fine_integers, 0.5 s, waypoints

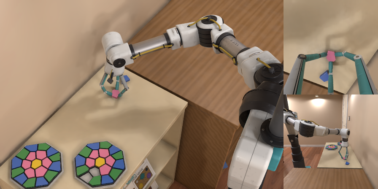R 635 -300 15, 0 0 -100, 97 -23 0, 30, tips 0 -21 199, 19 12 199, -18 10 199. Base. Camera 54 676 1418, 26 -57 -78, -90 -43 1
63498,-30038,1475,24656,19420,34,2967,0,-2091,19907,1865,1173,19909,-1802,1032,19892,0,0,0

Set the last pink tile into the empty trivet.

61507,-22923,4381,23323,20975,-19,1416,0,-1390,19714,1021,558,19604,-949,582,19591,5,-7,1
